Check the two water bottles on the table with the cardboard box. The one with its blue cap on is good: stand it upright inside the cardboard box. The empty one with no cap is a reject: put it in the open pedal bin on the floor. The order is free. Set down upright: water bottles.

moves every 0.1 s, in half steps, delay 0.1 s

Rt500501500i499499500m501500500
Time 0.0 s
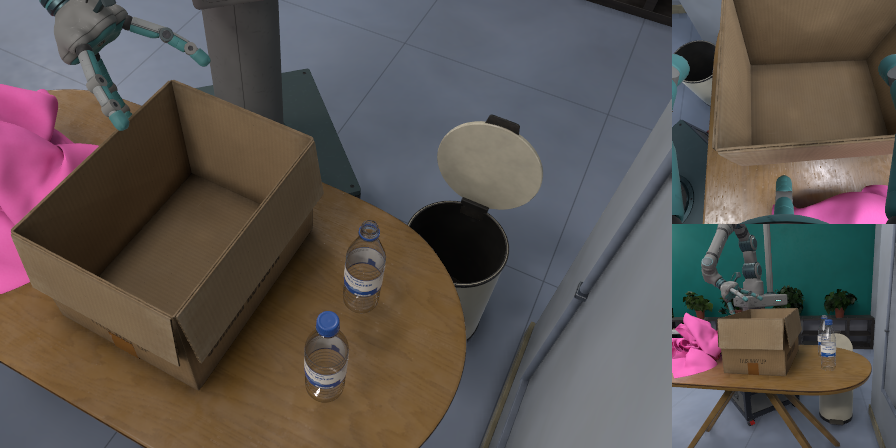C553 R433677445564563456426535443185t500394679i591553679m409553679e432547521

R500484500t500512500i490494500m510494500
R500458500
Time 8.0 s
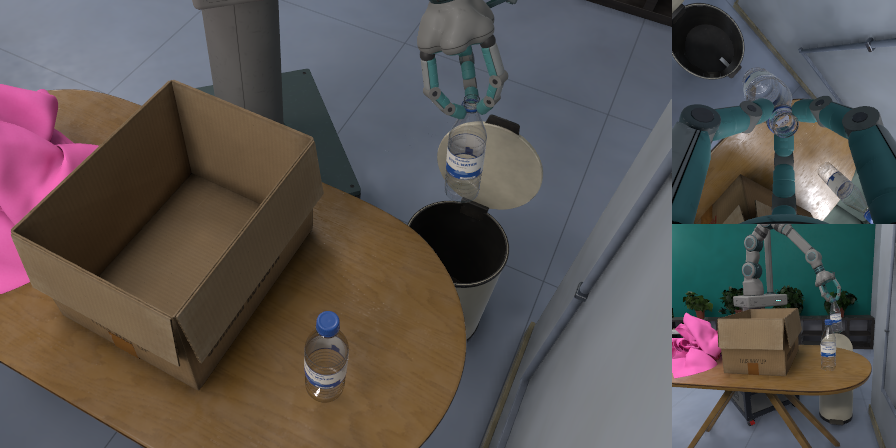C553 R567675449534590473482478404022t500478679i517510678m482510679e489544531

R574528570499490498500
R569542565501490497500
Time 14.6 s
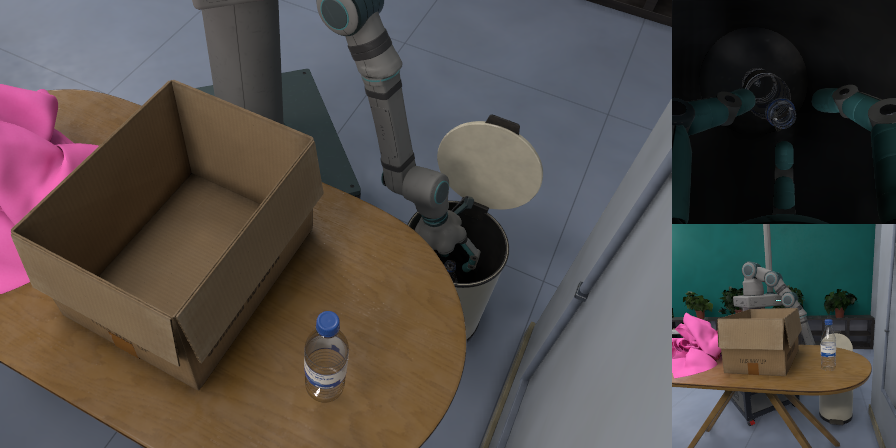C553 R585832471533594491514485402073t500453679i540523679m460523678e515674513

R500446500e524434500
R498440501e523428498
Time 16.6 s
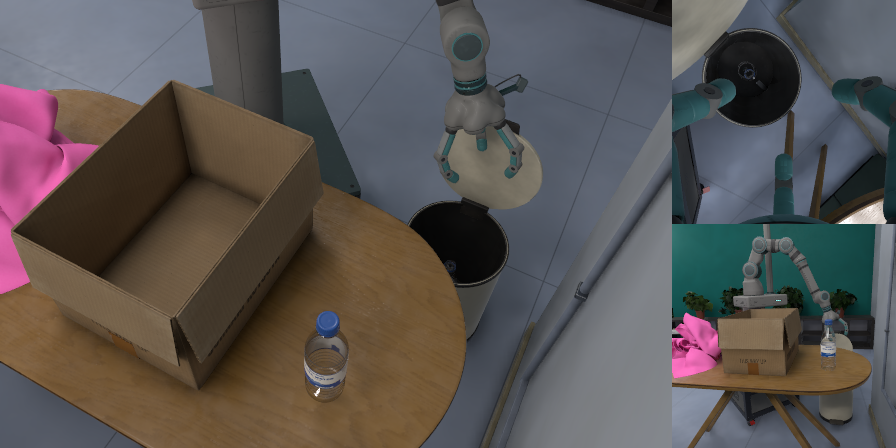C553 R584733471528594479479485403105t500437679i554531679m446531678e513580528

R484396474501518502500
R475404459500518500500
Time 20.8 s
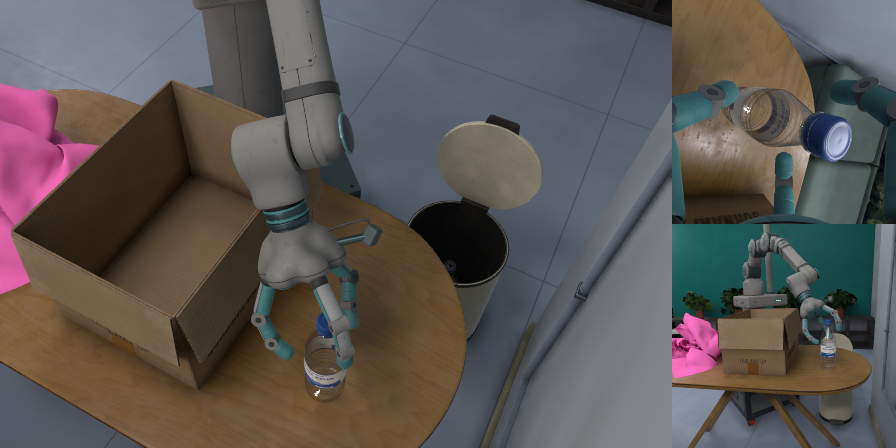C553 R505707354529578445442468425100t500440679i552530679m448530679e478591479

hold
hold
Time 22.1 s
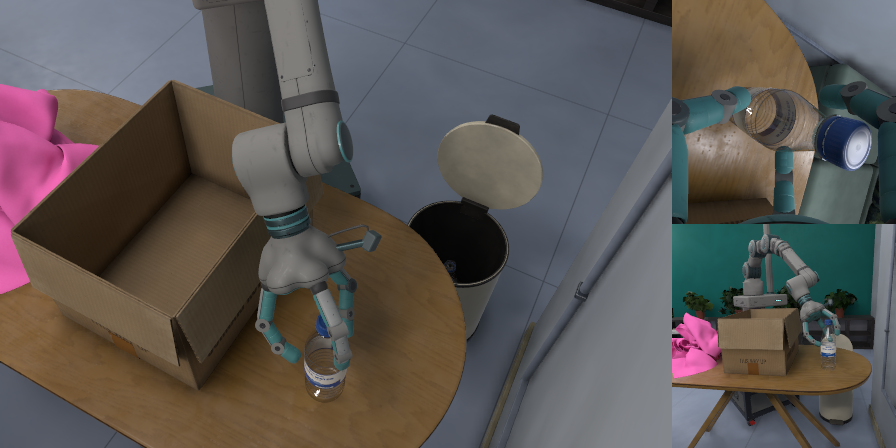C553 R505708354529578444442468425077t500453679i543524679m458525679e478591479

Rt500505500i496498500m504497500
Rt500505500i496497500m504497500
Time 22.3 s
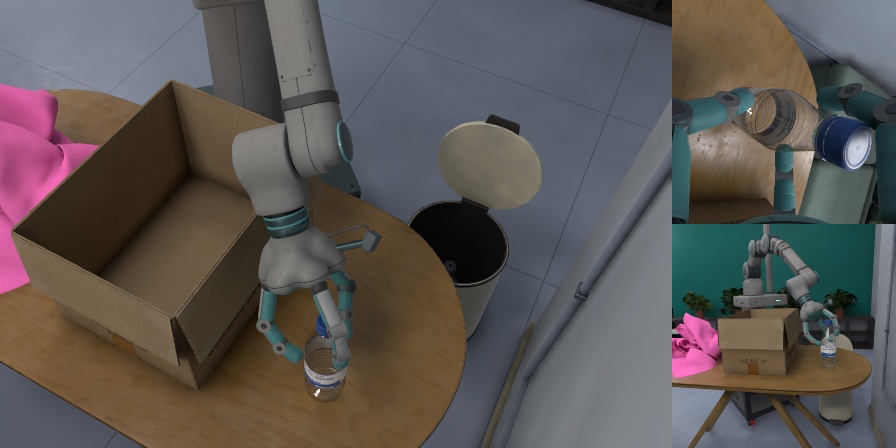C553 R505708354529578444442468425070t500457679i539523679m460523679e478591479

Rt500505500i496497500m504497500
Rt500500501i496497500m501500500
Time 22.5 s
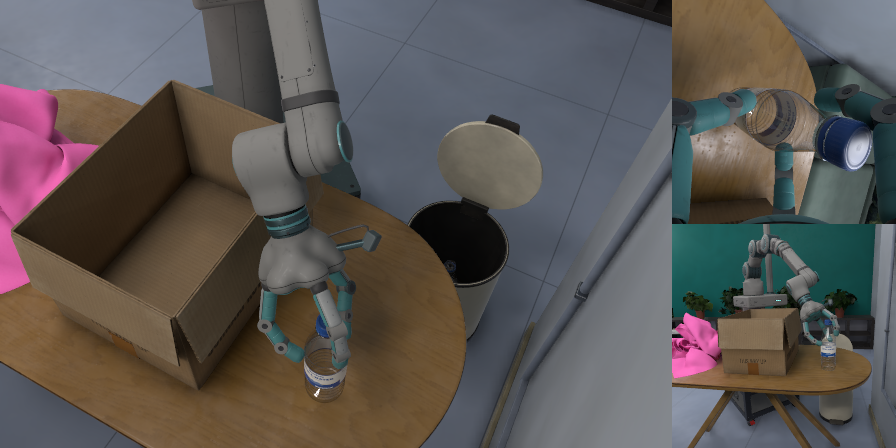C553 R505708354529578444442468425066t500459679i538522679m462522679e478591479

Rt500504498i496498498m506497498
Rt500509497i491495497m512493496
Rt500514495i487493495m517490494
Rm515490494
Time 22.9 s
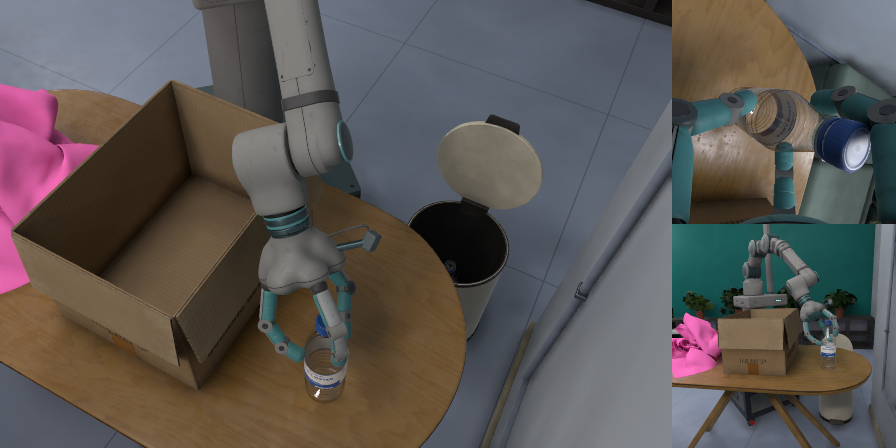C553 R505708354529578445442468425060t500461679i533519678m464521679e478591479

Ri489494496
hold
Rm514490494
R500496500
R500474500
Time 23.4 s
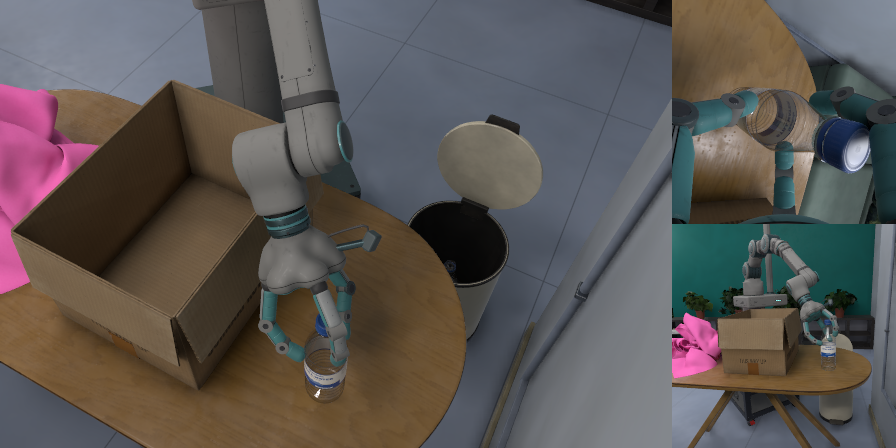C553 R505708354529578445442468425060t500461679i533519678m464521678e478591479

R500448500
R499420498
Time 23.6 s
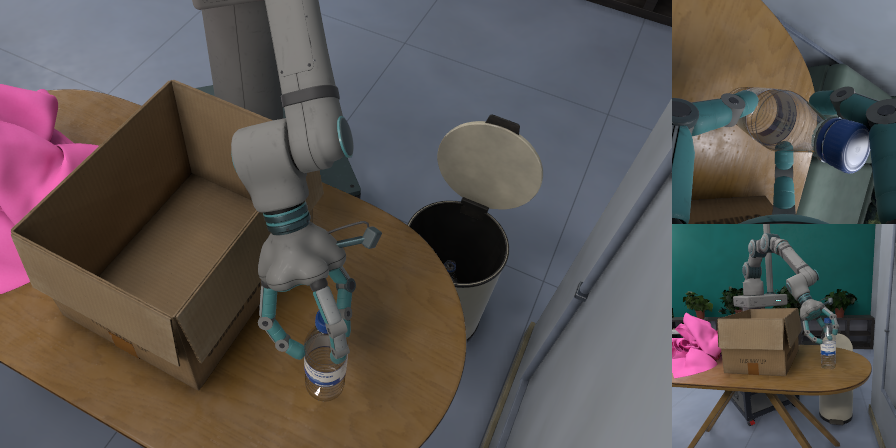C553 R505705354529578444442468425060t500461679i533519678m464521678e478590480

R500408500
R499396498
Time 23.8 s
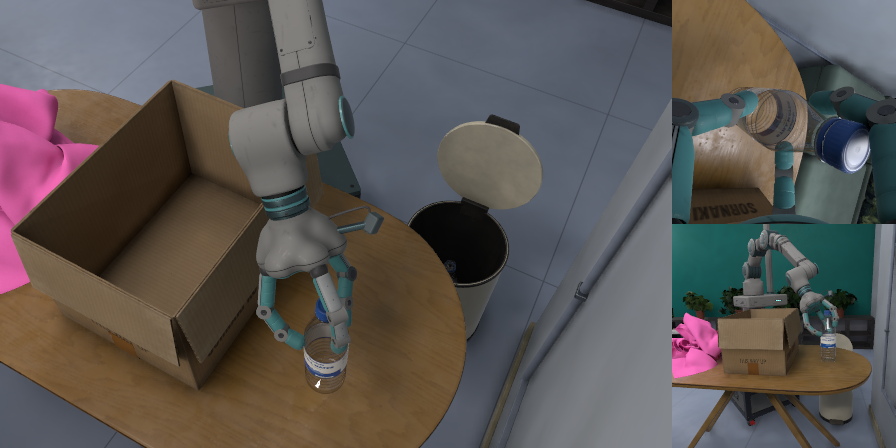C553 R505696354529578444442468425060t500461679i533519678m464521678e477585482

R500394500i490494496m514489494
R497394503
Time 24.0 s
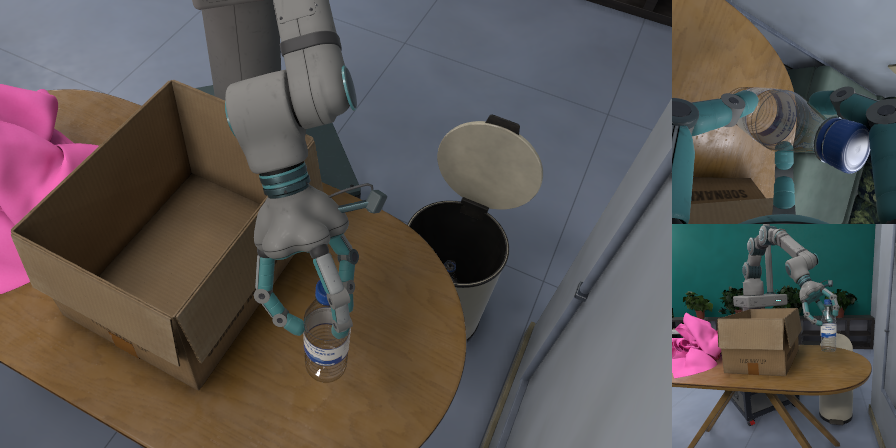C553 R505681354529578444442468425060t500461679i533519677m464521678e476575486

R494394507
R486396513
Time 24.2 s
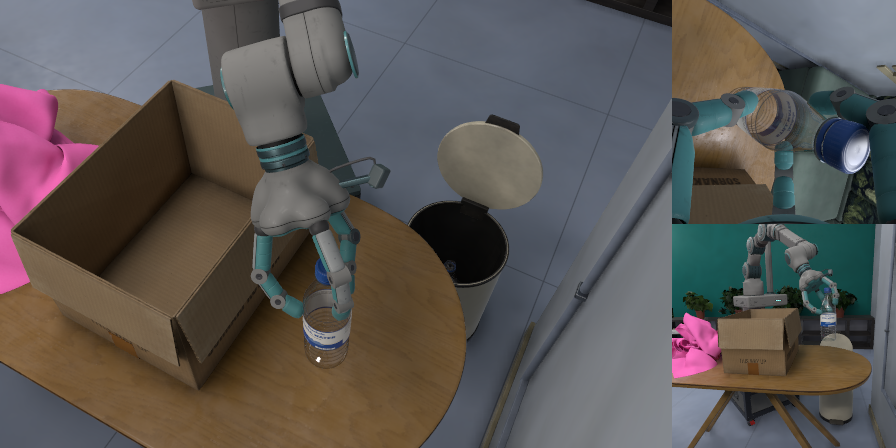C553 R505673354529578444442468425060t500461679i533519677m464521678e476572488

R477400522
R465408534
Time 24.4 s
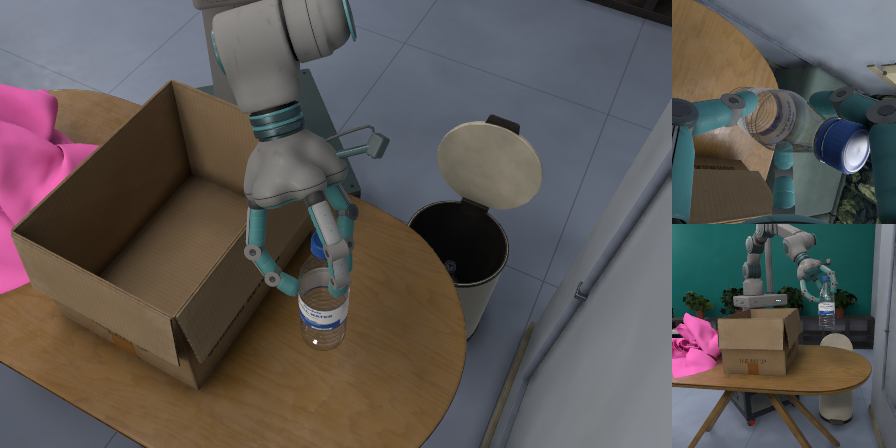C553 R503661356529578444442468425060t500461679i533519677m464521678e475566492

R454418543502504499500
R444434554502508499500
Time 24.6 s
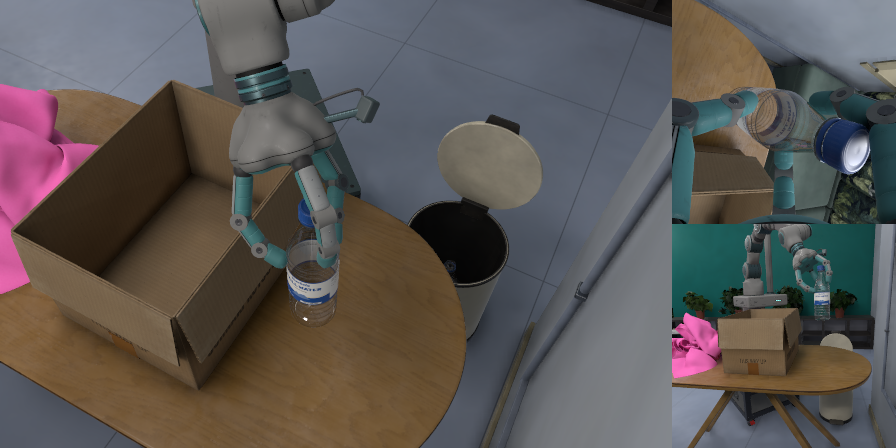C553 R499652360529578444441468426060t500461679i533519677m464521678e472560498

R437448564502510499500i491494497m513488494
R431466571503512501500
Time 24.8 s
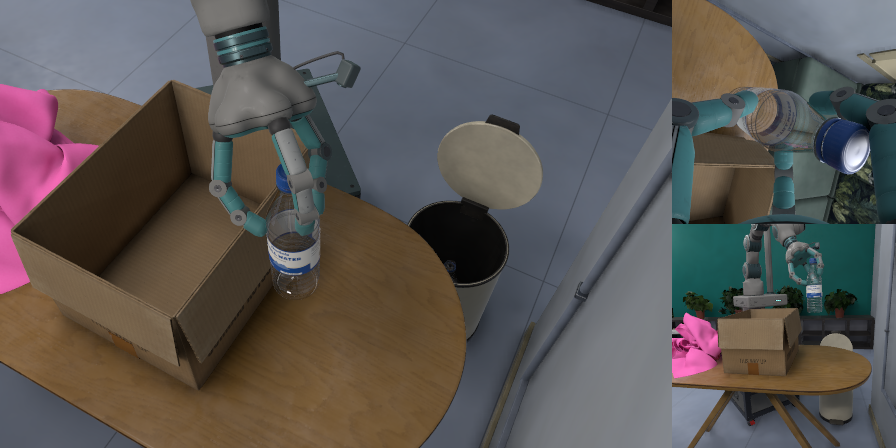C553 R492645367527578443439469428060t500461679i533519677m464521678e469554504

R428482573501512502500
R426492574501510502500
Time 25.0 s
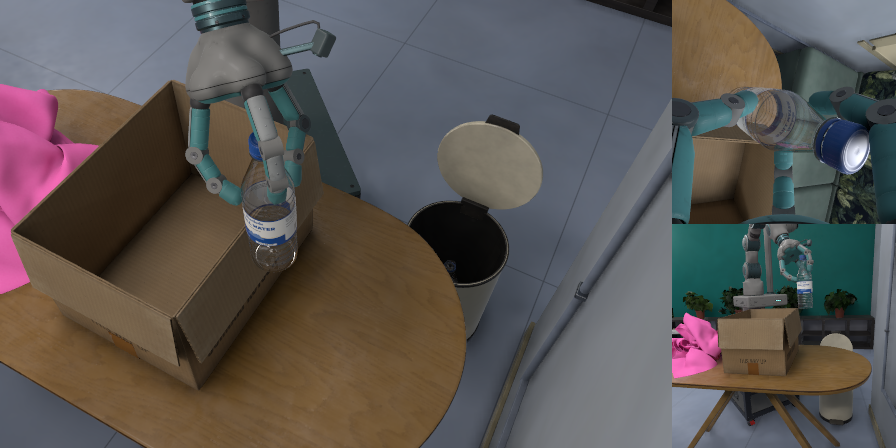C553 R483641376524578442435469431060t500461679i533519677m463520678e465547516

R424498574502510499500
R425502576502510499500
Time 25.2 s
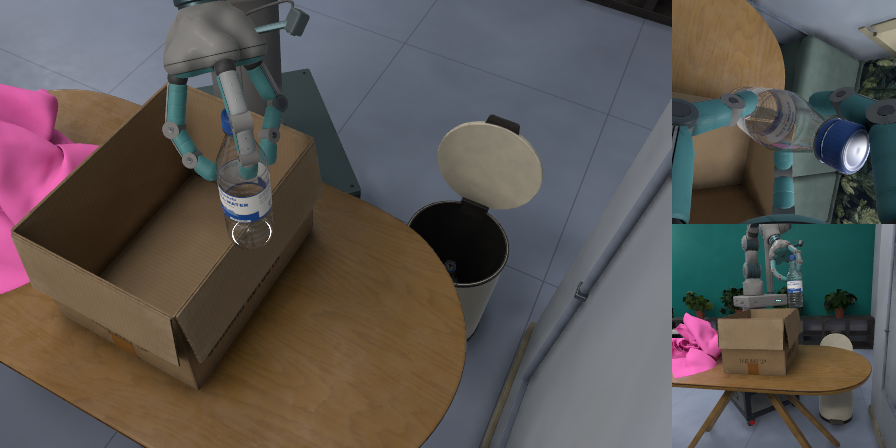C553 R474641385522578441432469434060t500461679i533519677m463520678e462544524

R427502575503508501500
R431500569503508501500
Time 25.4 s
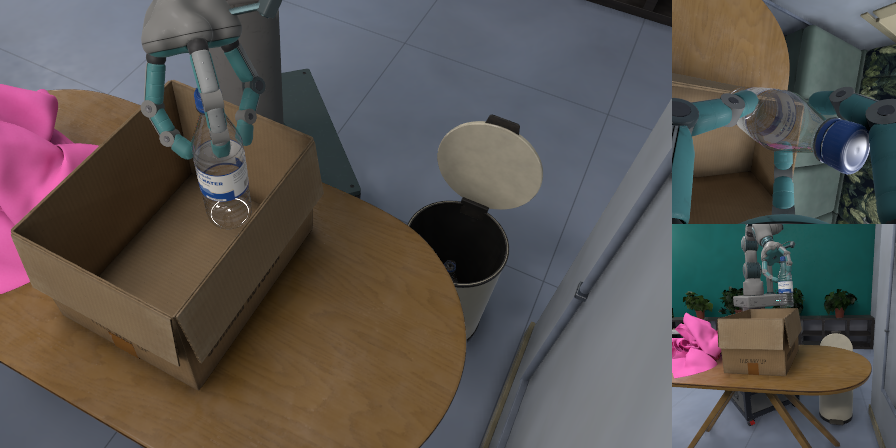C553 R468641391521578440430469435060t500461679i533519677m463520678e461542528

R436502562501508502500i492495497
R450502549501506502500
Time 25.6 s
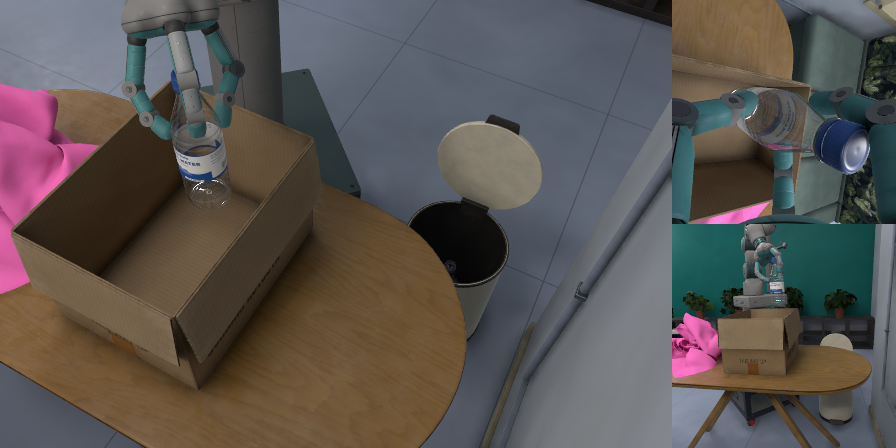C553 R461641398519578440429469437060t500461679i533519677m463520678e459540534

R464500536503504501500
R480500518
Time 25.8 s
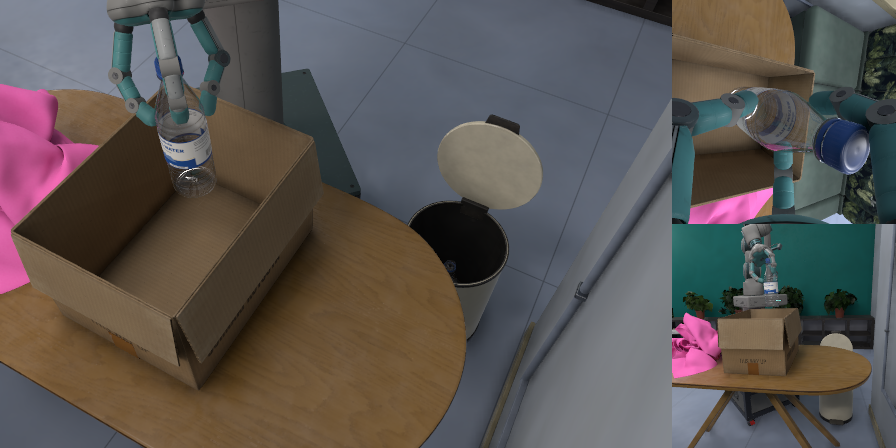C553 R455641404517578440427469439060t500461679i533519677m463520678e458539541

hold
R500502500500502500500t499513495i493495498m514488494
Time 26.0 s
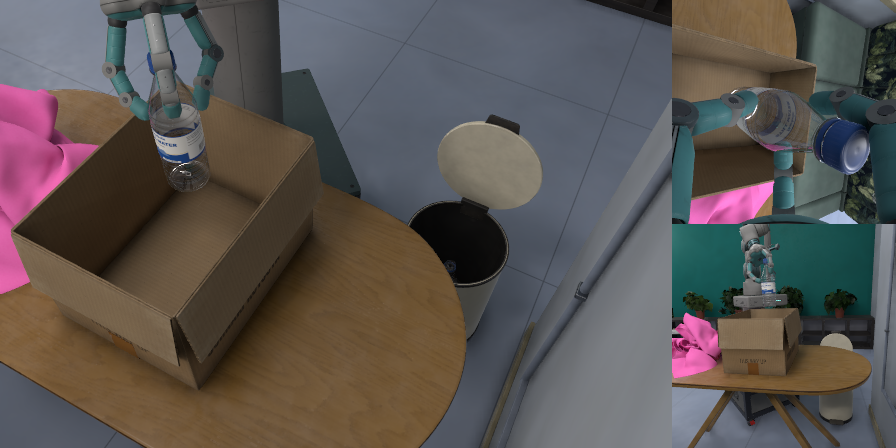C553 R454641405517578440427469439060t500461679i533519677m463520678e458539541

R500500500
hold
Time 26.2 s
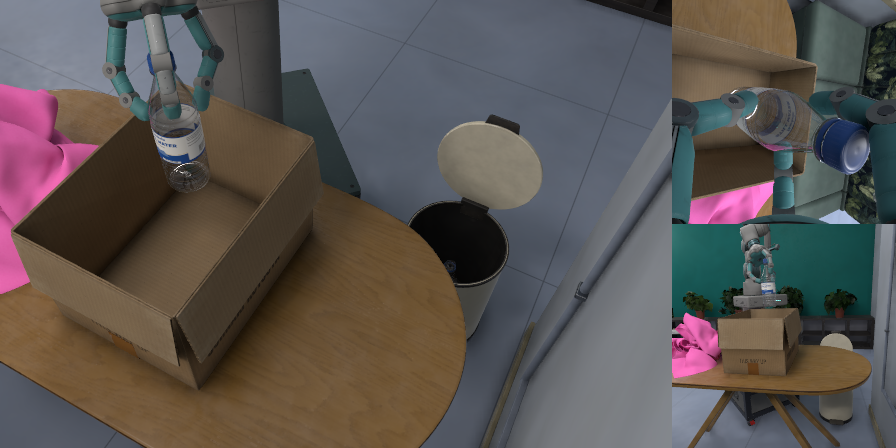C553 R454641405517578440427469439060t500461679i533519678m463520678e458539541

hold
hold
R500520500
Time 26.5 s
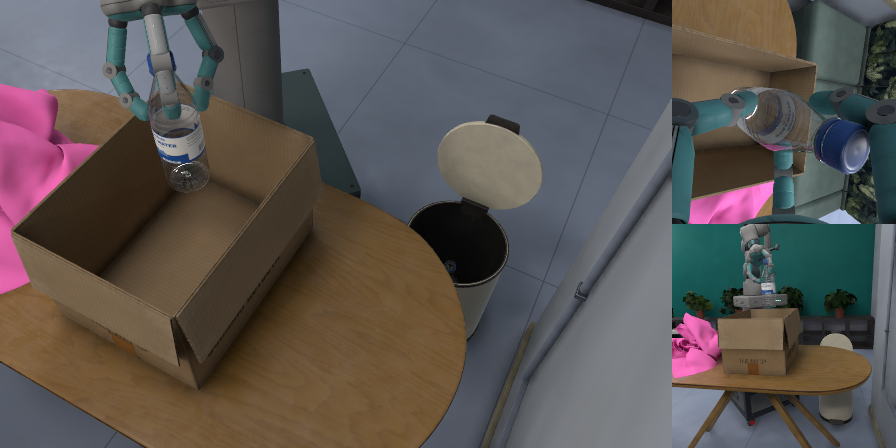C553 R454641405517578440427469439060t500461679i533519678m463520678e458539541

R501544502503500501500
R501566502t499513495i494495498m515488493
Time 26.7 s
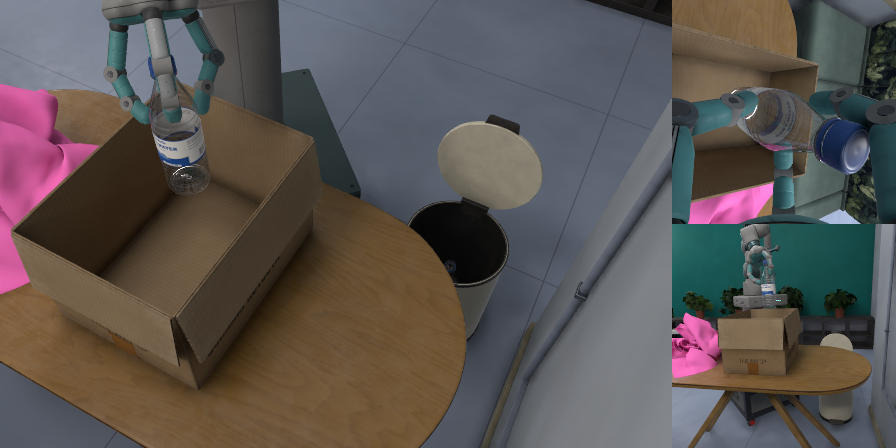C553 R454646405517579441427469439060t500461679i533519678m463520678e458540539

R501576502501500502500
R501588502501500502500
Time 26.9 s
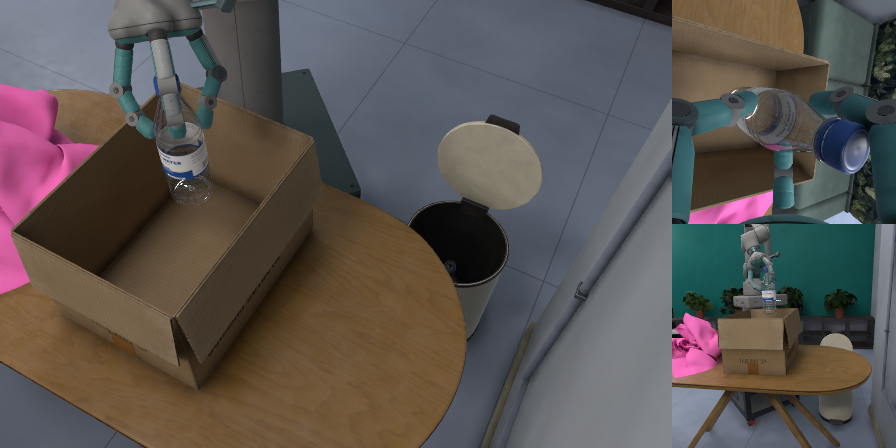C553 R454654405516579441427469439060t500461679i533519678m464520678e458542535

R502596504503500501500
R501598502503500501500
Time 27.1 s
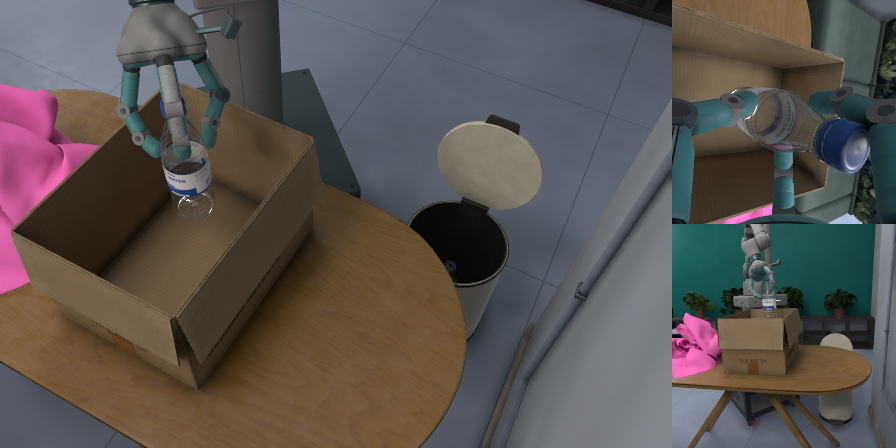C553 R454662405516580442427469439060t500461679i533519678m464520678e458543533

R500596500
R499598503
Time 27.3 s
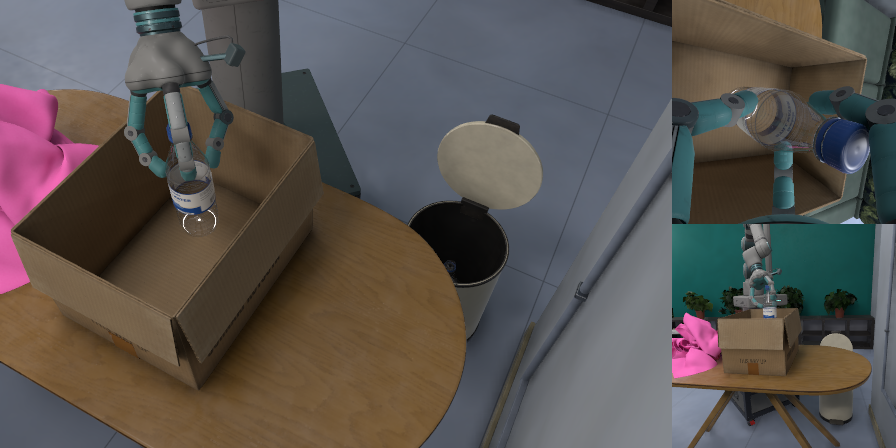C553 R455676405515580442427470438060t500461679i533519678m464520678e458548524

R499596503
R501592502
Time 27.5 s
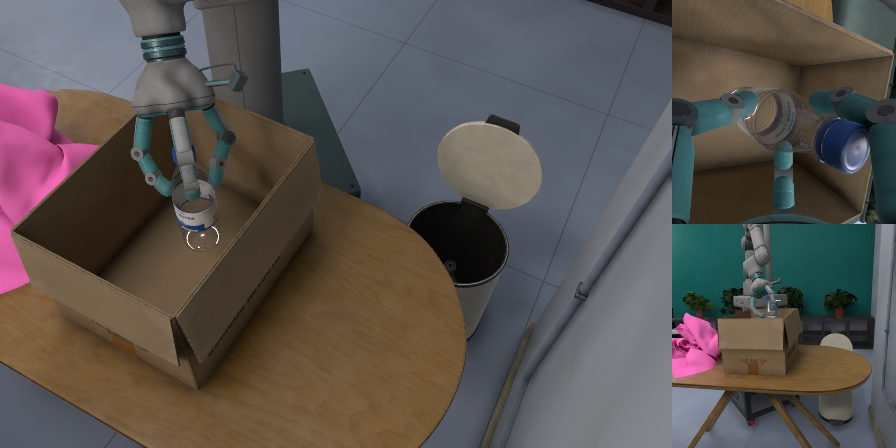C553 R454687405515580442427470438060t500461679i533519678m464520678e457554519

R501584502
R500572500t499513495i495496498m514487493
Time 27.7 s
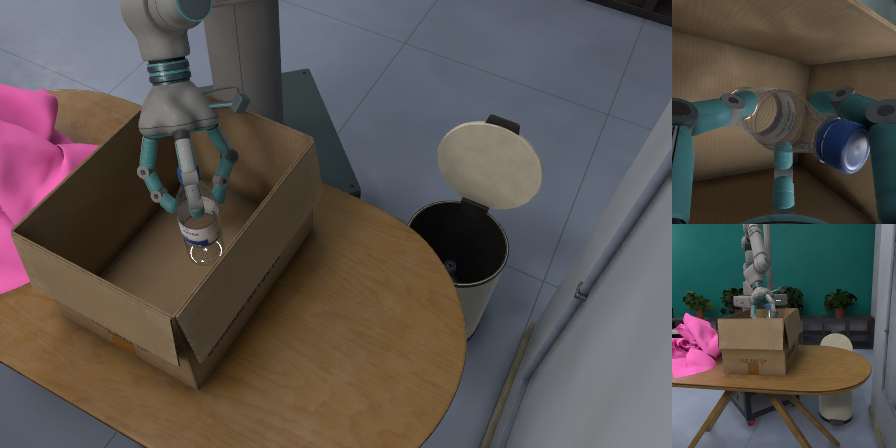C553 R455696406515580442427470438060t500461679i533519678m464520678e457560515

R500556500
R500540500
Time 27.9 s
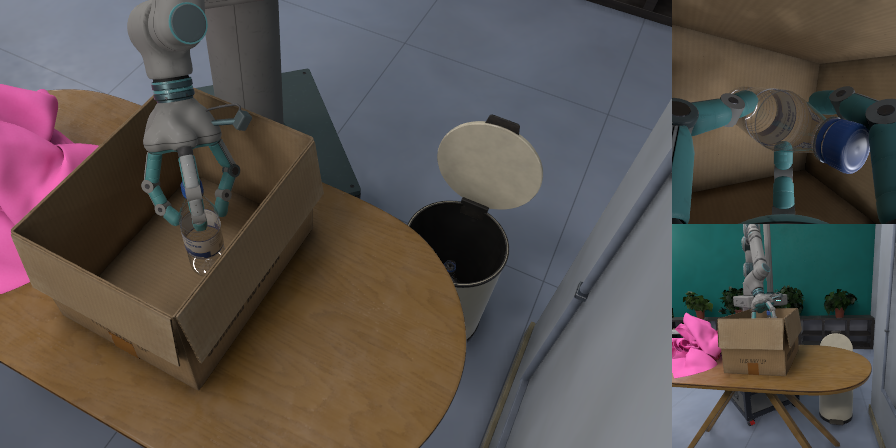C553 R454703405515580442427470438060t500461678i533519678m464520678e456565513

R500528500
hold
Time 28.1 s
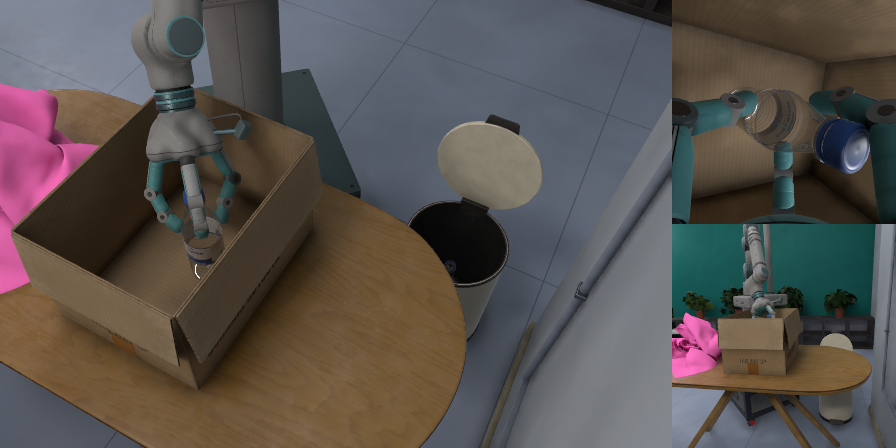C553 R454706405515580442427470438060t500461678i533519678m464520678e456567512

R501502502
Rm513488494
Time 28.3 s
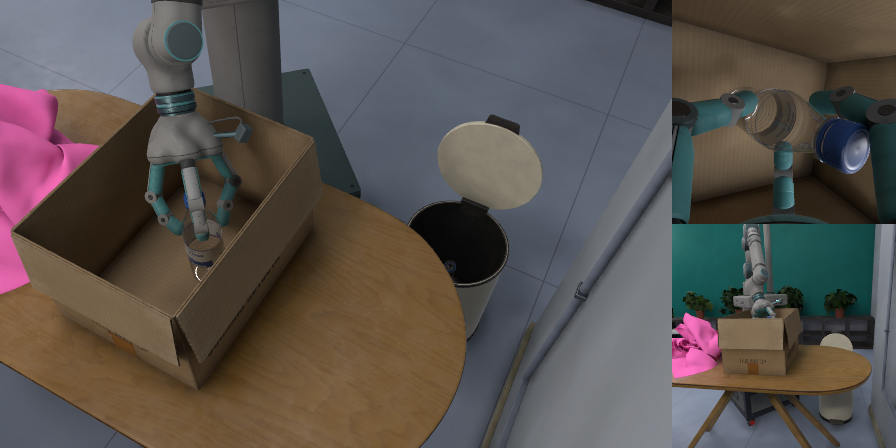C553 R454707405515580442427470438060t500461678i534519678m464520678e456568512

hold
R500500500t499509497i496497499m510490496
Rt500503499i499499500m503497499
Rt500499500i501501500m499500500
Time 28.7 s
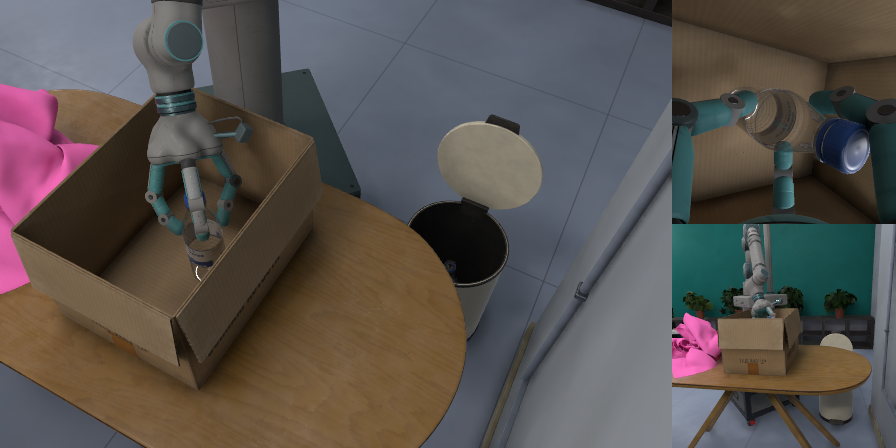C553 R455707406515580442427470438062t500459679i534519678m463521679e456568512

Rt500497500i503502500m497501500
Rt500495500i504503500m496502500
Rt500482500i515508501m486509500
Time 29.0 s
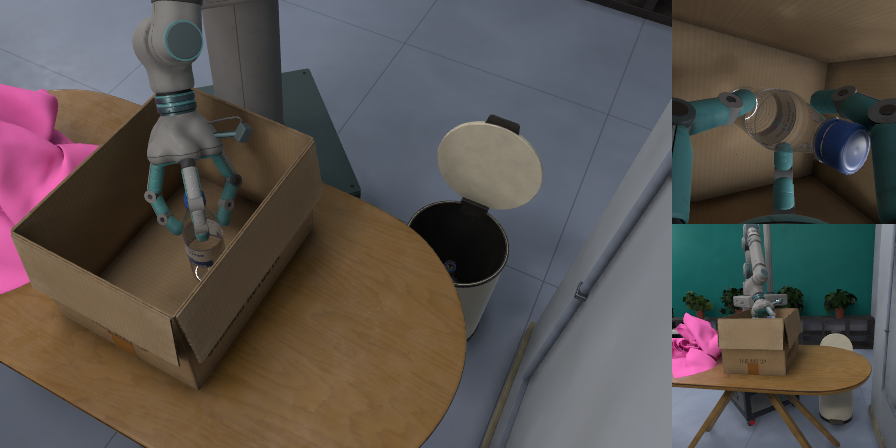C553 R455707406515580442427470438065t500458679i535520678m461521679e456568512

Rm486509500
Rt500489500i511506501m492506500
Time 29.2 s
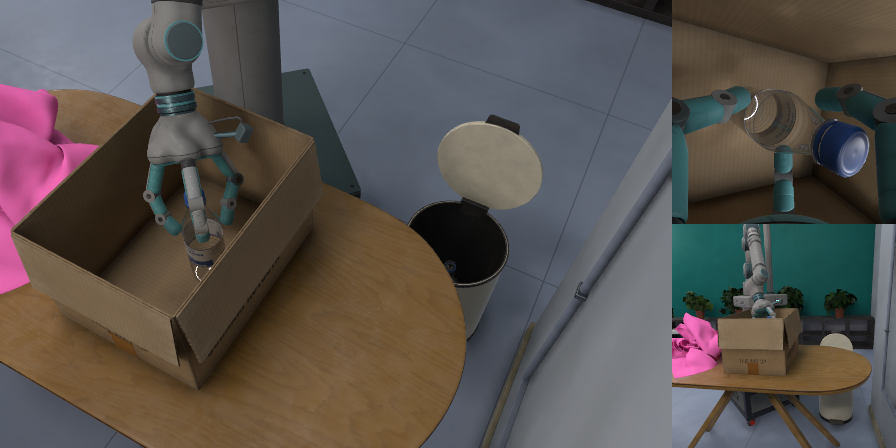C553 R455707406516580442427470438089t500444679i545526679m452527679e456568512

Rt500498500
Rm501500500
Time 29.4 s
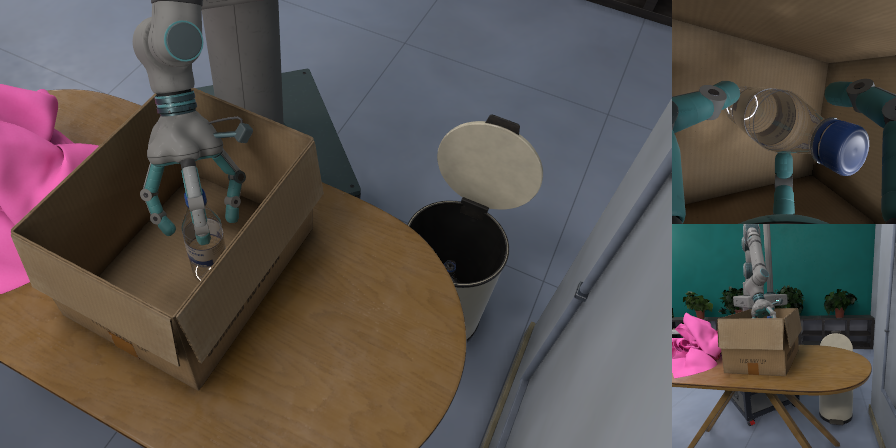C553 R455707406516580442427470438096t500442679i549528679m449529679e456568512

R500496500
R500478500
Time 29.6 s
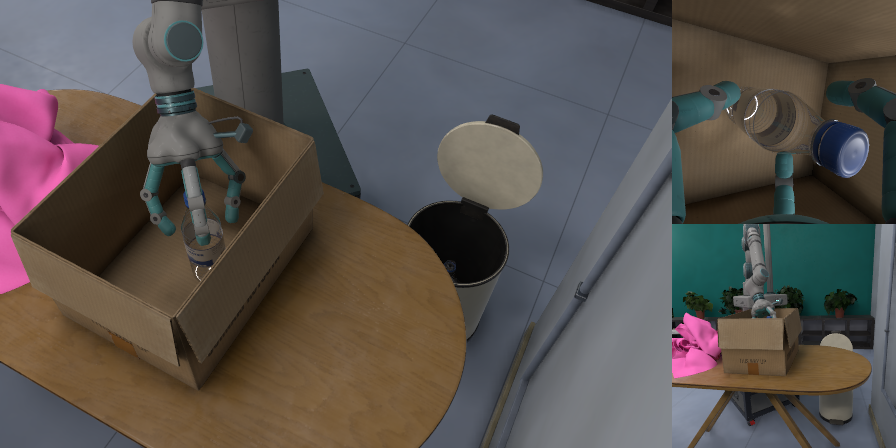C553 R455707406515580442427470438096t500442679i550528679m450529679e456568512

R500458500
R500436500
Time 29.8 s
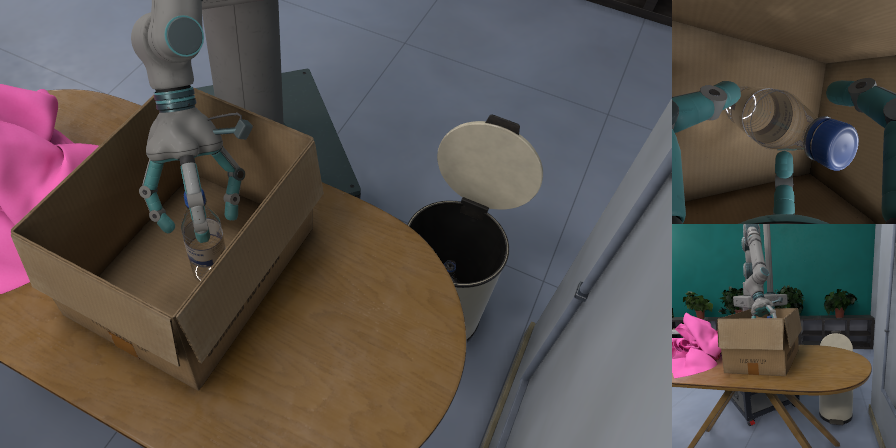C553 R455702406516580442427470439096t500442679i550528679m450529679e456565513

R500418500
R499404498
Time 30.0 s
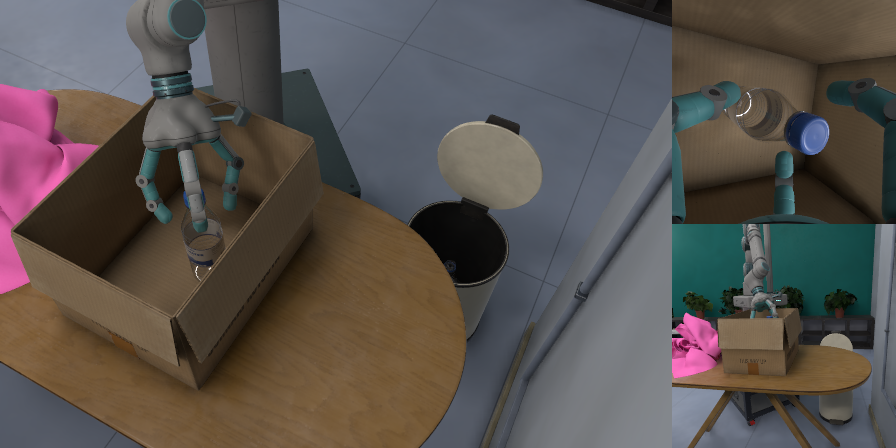C553 R455696406516580442427470438096t500442679i550528679m450529679e456562515

R499398498
R500394500
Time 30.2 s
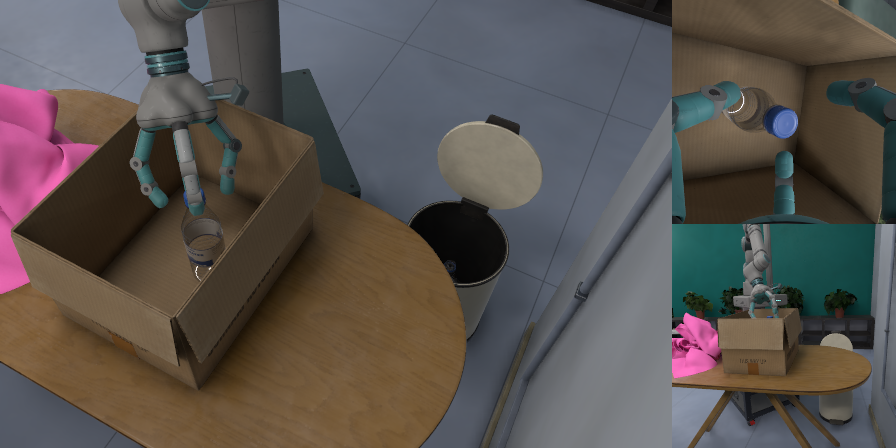C553 R454685406516580442427470438096t500442679i550528679m450529679e457555518

R502394499
R499400498
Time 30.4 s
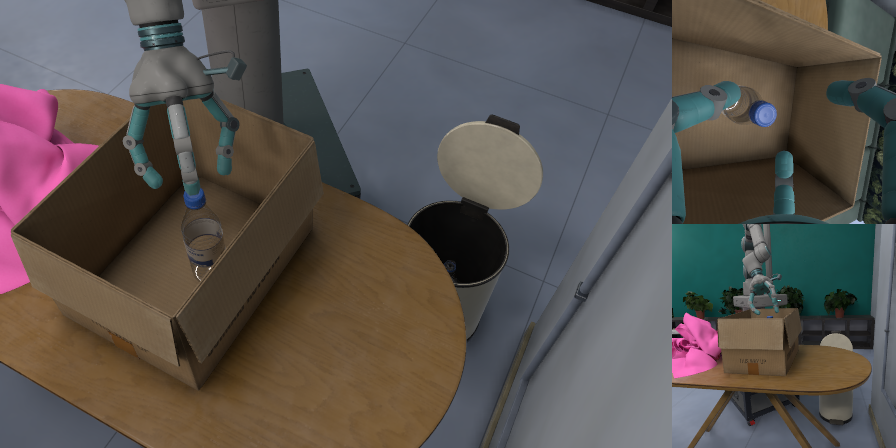C553 R455671406516580442427470438096t500442679i550528679m450529679e458546526

R500410500
R500428500
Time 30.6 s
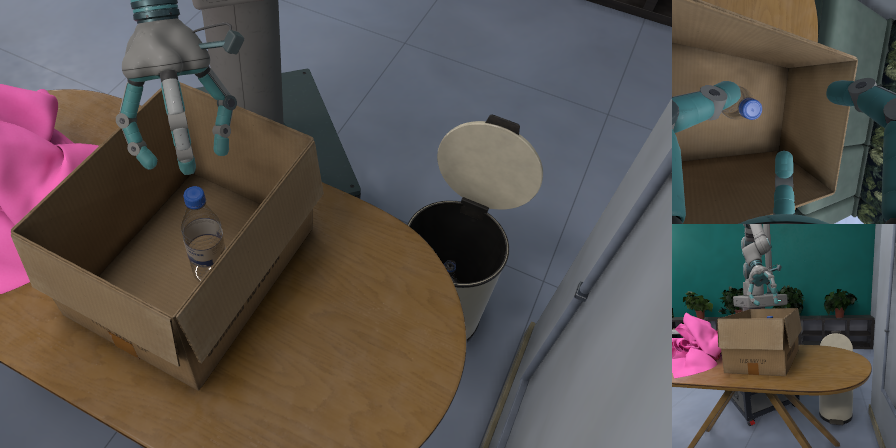C553 R455661406516580442427470438096t500442679i550528679m450529679e458542532

R499448498
R500472500
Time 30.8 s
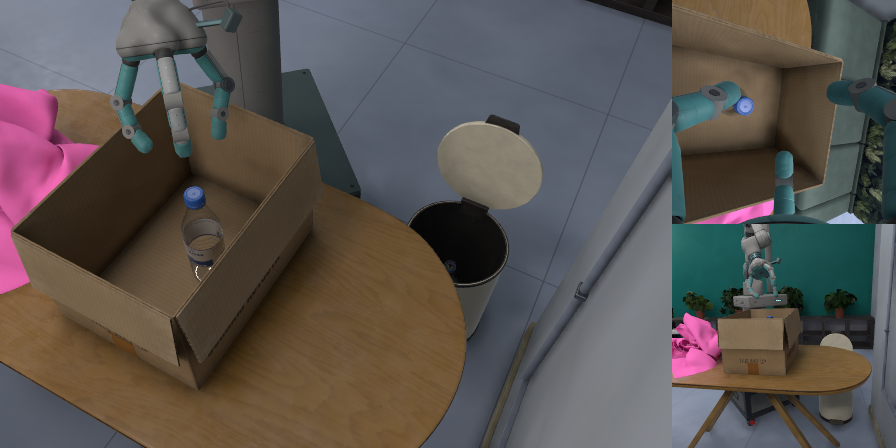C553 R455656406516580442427470438096t500442679i550528679m450529679e458541533

hold
hold
